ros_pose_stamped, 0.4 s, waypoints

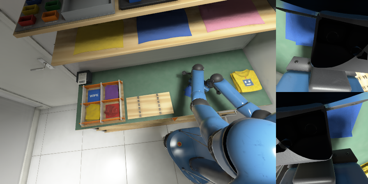R 488 -31 15, 8 7 -99, 71 -70 1, 10. L 549 31 16, -7 -8 -99, -71 70 0, 9. Base. Camera 113 432 1044, 39 6 -92, -10 -99 -11
right_pose: {position: {x: 0.4881, y: -0.0315, z: 0.0155}, orientation: {x: -0.921, y: -0.385, z: -0.052, w: 0.018}}
right_gripper: {position: 0.0099}
left_pose: {position: {x: 0.5489, y: 0.0309, z: 0.0158}, orientation: {x: 0.385, y: -0.922, z: 0.021, w: 0.048}}
left_gripper: {position: 0.0086}
base: {forward: 0.0000, left: 0.0000, turn_left: 0.000}

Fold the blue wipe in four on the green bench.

right_pose: {position: {x: 0.4881, y: -0.0315, z: 0.0115}, orientation: {x: -0.922, y: -0.383, z: -0.050, w: 0.018}}
right_gripper: {position: 0.0054}
left_pose: {position: {x: 0.5493, y: 0.0310, z: 0.0120}, orientation: {x: 0.383, y: -0.922, z: 0.022, w: 0.048}}
left_gripper: {position: 0.0087}
base: {forward: 0.0000, left: -0.0003, turn_left: 0.000}
